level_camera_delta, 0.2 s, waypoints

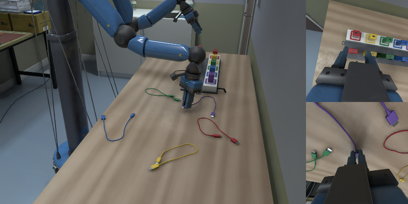R 151 598 1083, -12 99 -7, 50 0 -87, 12. L 279 428 1694, 56 82 -14, -24 0 -97, 55. Base. Camera 1478, 0 48 88, 100 0 0

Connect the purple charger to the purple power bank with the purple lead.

R499473500500500500488 L499473500 B500500500
